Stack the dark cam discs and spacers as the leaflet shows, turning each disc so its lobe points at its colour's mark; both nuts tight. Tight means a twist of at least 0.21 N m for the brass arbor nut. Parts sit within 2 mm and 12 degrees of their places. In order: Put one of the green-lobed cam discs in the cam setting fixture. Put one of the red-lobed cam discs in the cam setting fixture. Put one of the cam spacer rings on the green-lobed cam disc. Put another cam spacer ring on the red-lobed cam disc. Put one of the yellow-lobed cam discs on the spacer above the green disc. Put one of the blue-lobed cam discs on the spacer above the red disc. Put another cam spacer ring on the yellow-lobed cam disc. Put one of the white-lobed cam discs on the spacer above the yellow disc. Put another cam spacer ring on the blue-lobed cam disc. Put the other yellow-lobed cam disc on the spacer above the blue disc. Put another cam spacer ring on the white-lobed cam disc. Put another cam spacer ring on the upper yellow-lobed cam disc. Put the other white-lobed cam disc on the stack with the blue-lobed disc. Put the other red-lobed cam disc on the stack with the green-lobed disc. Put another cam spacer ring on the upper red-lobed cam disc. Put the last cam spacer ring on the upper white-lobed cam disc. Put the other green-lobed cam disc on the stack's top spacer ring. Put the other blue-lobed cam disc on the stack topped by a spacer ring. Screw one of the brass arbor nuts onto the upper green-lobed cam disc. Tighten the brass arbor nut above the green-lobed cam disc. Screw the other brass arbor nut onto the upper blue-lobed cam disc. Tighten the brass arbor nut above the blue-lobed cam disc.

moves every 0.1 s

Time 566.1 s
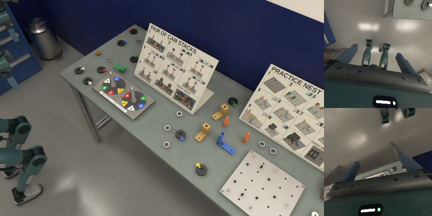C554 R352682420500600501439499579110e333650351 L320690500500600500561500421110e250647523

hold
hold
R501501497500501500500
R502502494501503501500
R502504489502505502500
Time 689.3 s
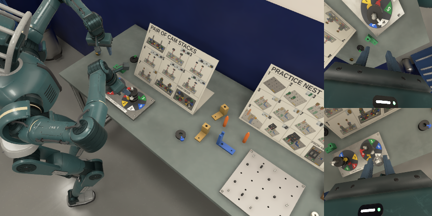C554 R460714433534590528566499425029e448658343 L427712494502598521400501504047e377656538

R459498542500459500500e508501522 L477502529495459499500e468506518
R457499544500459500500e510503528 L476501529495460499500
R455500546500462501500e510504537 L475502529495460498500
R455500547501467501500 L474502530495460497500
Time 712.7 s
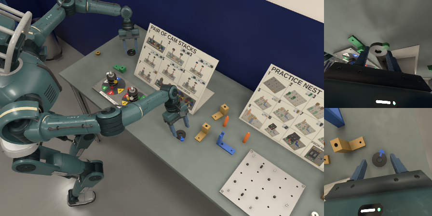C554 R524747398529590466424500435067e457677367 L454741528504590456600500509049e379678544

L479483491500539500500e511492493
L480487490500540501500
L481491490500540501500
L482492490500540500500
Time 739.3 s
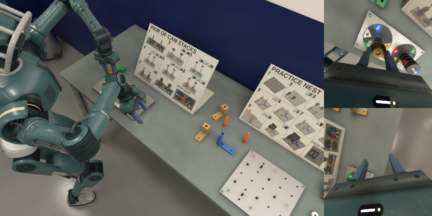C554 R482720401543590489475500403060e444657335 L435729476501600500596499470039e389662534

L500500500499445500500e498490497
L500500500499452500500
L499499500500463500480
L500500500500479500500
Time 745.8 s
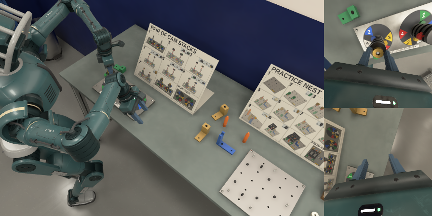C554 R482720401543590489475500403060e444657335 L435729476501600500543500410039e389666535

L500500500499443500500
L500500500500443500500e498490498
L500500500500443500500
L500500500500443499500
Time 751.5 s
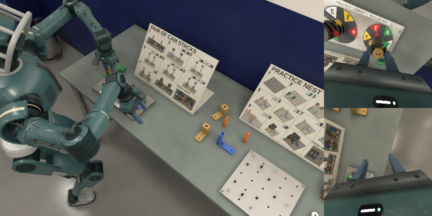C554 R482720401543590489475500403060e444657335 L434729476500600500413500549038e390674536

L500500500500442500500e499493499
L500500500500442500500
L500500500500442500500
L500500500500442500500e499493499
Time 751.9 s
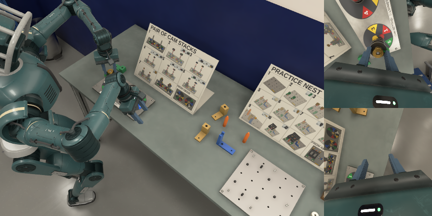C554 R482720401543590489475500403060e444657335 L434729476500600500405500468038e390672536

L500500500500442500500
L500500500500442499500
L500500500499442499500e499493498
L500500500499442500500
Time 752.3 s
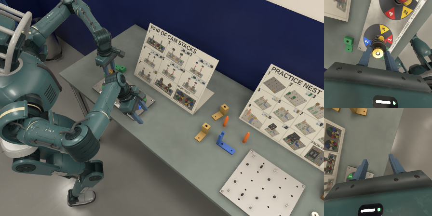C554 R482720401543590489475500403060e444657335 L435729476501600500460500408038e390669535

L500500500499444500500
L500500500500451500500
L500500500500462500479e499493498
L500500500500478500500
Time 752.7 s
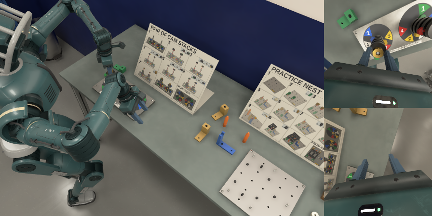C554 R482720401543590489475500403060e444657335 L435729476501600500529500404036e389667535

hold
hold
hold
hold
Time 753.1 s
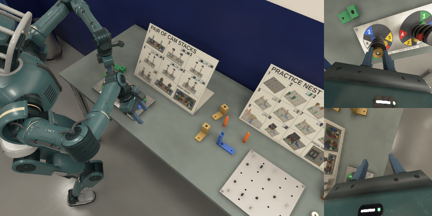C554 R482720401543590489475500403060e444657335 L435729476501600500535500407027e389666535

L500500500500512500500
L500500500500525500500
L500500500500538500500
L500500500500546500500
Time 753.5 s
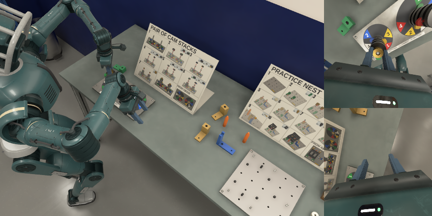C554 R482720401543590489475500403060e444657335 L435729476501600500496500400027e389668535

L500500500500550500500e501503500
L500500500500550500500
L500500500500550500500
L500500500501550500500
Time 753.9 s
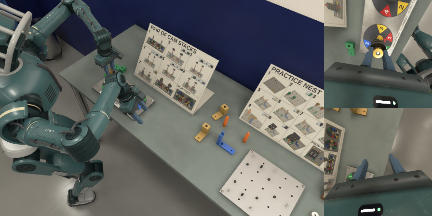C554 R482720401543590489475500403060e444657335 L435729476501600499431500428027e390670536

L500500500501550500500e502503499
L500500500501550500500
L500500500501551500500
L500500500501550500500
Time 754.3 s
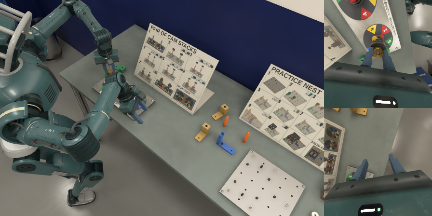C554 R482720401543590489475500403060e444657335 L434730476501600499400500492027e390672536

L500500500501546500500e502503499
L500500500501542500500
L500500500501535500500
L500500500501528500500
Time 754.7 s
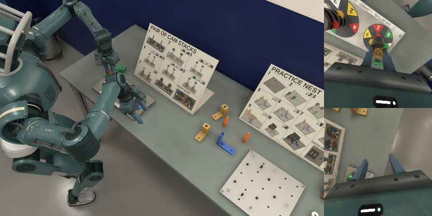C554 R482720401543590489475500403060e444657335 L434730476500600499411501545027e390674536

L500500500501525500500
L500500500501525500500e501499499
L500500500501525500500
L500500500500525500500
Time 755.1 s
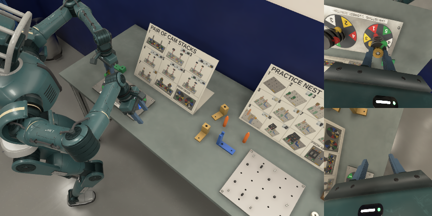C554 R482720401543590489475500403060e444657335 L434730476500600500431500572027e390675536

L500500500500520500500
L500500500500513500500
L500500500500510500500
L500500500500498500500
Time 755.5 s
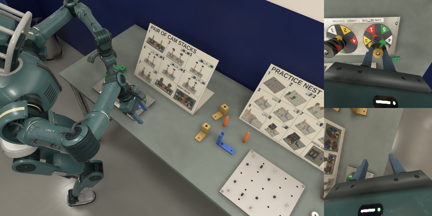C554 R482720401543590489475500403060e444657335 L434730476500600500444500583027e391676536

hold
hold
hold
hold
L500500500500507500500
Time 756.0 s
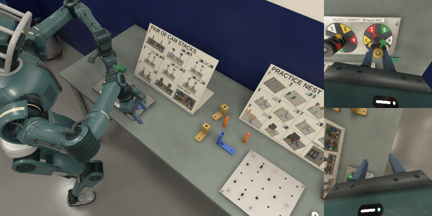C554 R482720401543590489475500403060e444657335 L434730476500600500441500580027e391676536

L500500500500514500500
L500500500500513500500
hold
hold
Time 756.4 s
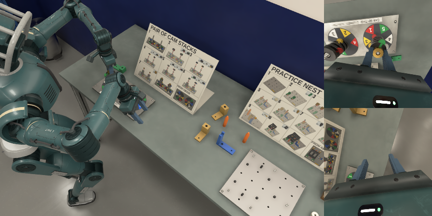C554 R482720401543590489475500403060e444657335 L435730476500600500450500587027e391676536

L500500500500503500513
hold
hold
hold
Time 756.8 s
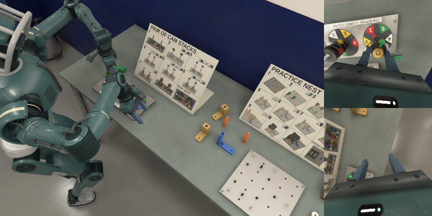C554 R482720401543590489475500403060e444657335 L435730476500600500452500588040e391676536

L500498500
L500490500
L500481501
L499477506500498500500
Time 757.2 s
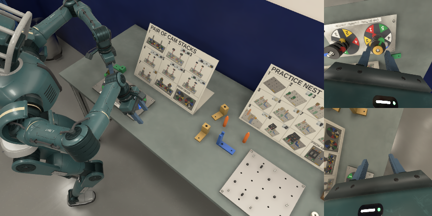C554 R482720401543590489475500403060e444657335 L434724476500600500452500588040e390675536

L498478514500495500500
L497484527500489500500e480492512
L495490538500483500507e472495517
L495497546500474500500
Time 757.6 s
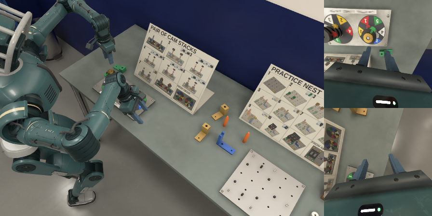C554 R482720401543590489475500403060e444657335 L433718488501600500436501577040e383672541

L494503548500466500500
L495507545500462501500
L495507541500461500500
L496507537501460500500
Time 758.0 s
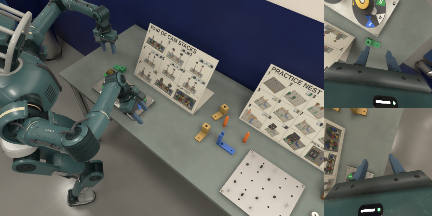C554 R482720401543590489475500403060e444657335 L430721507501600499405501532047e370675548

L496507535501460500500e478503508
L496508533500461501500e481502506
L496507531500461500500e483503505
L496508530500460500500e483505505
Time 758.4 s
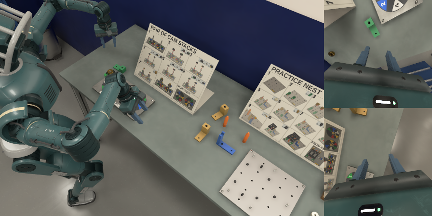C554 R482720401543590489475500403060e444657335 L429724520500600500403500475047e362677551

L496508530500460500500
L497508529500460500500
L497507528501461500500
L497508529501461500500
